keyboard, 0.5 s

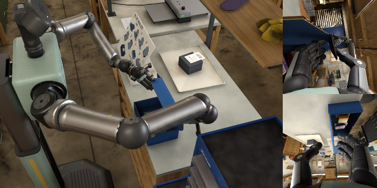R 197 975 816, -18 76 62, -96 0 -29, 42, tips 0 -31 145, 23 29 146, 0 29 147, -23 29 147. L 62 1000 1059, 69 -12 -72, -22 -97 -5, 24, tips 0 24 142, 23 -17 144, 0 -18 144, -23 -17 144. Base. Camera 1225, 0 72 70, 100 1 0

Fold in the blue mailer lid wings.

R> w1 L> a15 r36 w41 k11 e1 j37 z22 thumb 0 20 7 index 0 -15 3 middle 0 -14 3 ring 0 -15 3
